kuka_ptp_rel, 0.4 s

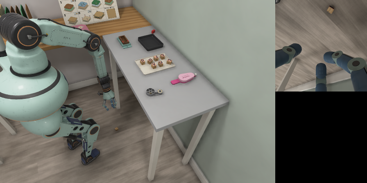R joints -5 107 62 -68 21 83, 329 -40 325, -6 -33 -94, 99 -17 0, 31, tips 0 -43 147, 11 7 147, -11 7 147. Torso joints 257. Base. Camera -209 -803 1469, 51 46 -73, 68 -73 1

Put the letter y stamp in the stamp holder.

PTP_REL {A1 0.17, A2 0.39, A3 -3.17, A4 3.68, A5 0.73, A6 -4.17}
GRIP(30.3)
SET_torso({t1 -35.1})
